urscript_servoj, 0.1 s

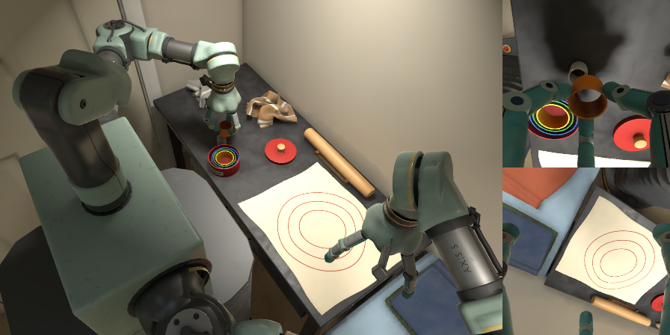R joints 100 52 -78 124 -120 129 119, 387 -234 1092, 0 0 -100, 0 100 0, 142, tips 0 -82 147, 71 41 147, -71 41 147. L joints 69 66 -74 121 -136 111 55, 400 335 922, 0 1 -100, 79 61 0, 36, tips 0 28 146, 22 -13 146, -22 -13 146. Torso joints 389. Base. Camera 32 -342 1732, 34 50 -80, 84 -55 2
servoj([1.7383, 0.9080, -1.3613, 2.1686, -2.0919, 2.2429, 2.0705]) # right
rq_move(0) # right
set_thumb([0.000, -0.082, 0.147]) # right
set_index([0.071, 0.041, 0.147]) # right
set_middle([-0.071, 0.041, 0.147]) # right
servoj([1.2094, 1.1537, -1.2989, 2.1095, -2.3658, 1.9444, 0.9563]) # left
rq_move(190) # left
set_thumb([0.000, 0.028, 0.146]) # left
set_index([0.022, -0.013, 0.146]) # left
set_middle([-0.022, -0.013, 0.146]) # left
set_torso([0.389])
set_base([0.000, 0.000, 0.0000])

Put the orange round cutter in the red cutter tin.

servoj([1.1878, 1.0887, -1.2951, 2.2778, -2.4116, 2.0026, 1.1505]) # left
rq_move(216) # left
set_thumb([0.000, 0.021, 0.144]) # left
set_index([0.013, -0.007, 0.142]) # left
set_middle([-0.013, -0.007, 0.142]) # left
set_base([0.000, 0.000, 0.0002])
